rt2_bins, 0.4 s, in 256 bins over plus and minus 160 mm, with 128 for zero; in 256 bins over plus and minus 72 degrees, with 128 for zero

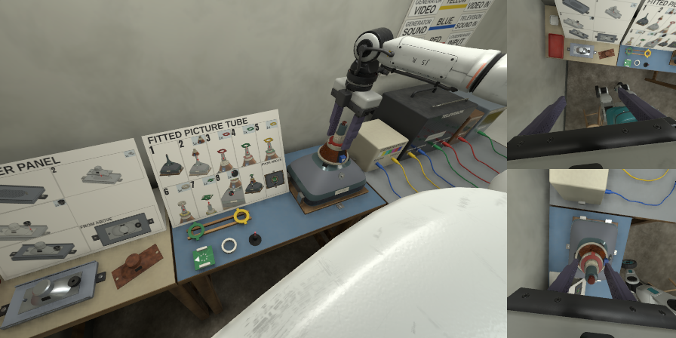R 400 -563 219, 0 0 -100, -96 28 0, 64. L 364 242 545, 0 0 -100, 0 -100 0, 128. Base. Head -36 46. Camera 135 -47 615, 56 -40 -72, -58 -81 0

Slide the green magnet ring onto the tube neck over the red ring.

0 128 128 162 128 128 134 128 128 128 128 128 128 128 0 128 128 128 128 128
